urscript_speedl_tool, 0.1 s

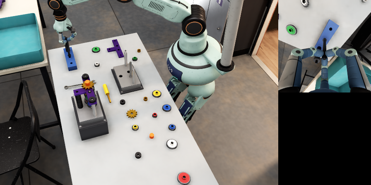R -397 1001 1272, 0 100 0, -95 0 -31, 7, tips 0 -12 132, 10 5 132, -10 6 132. Base. Camera 1147, 0 75 67, 100 -1 0

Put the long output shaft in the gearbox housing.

speedl(in_tool([0.027, -0.035, -0.088, 0.00, 0.00, 0.00]), a=5)
rq_move(255)
set_thumb([0.000, 0.000, 0.000])
set_index([0.000, 0.000, 0.000])
set_middle([0.000, 0.000, 0.000])
set_base([0.000, 0.000, 0.00])
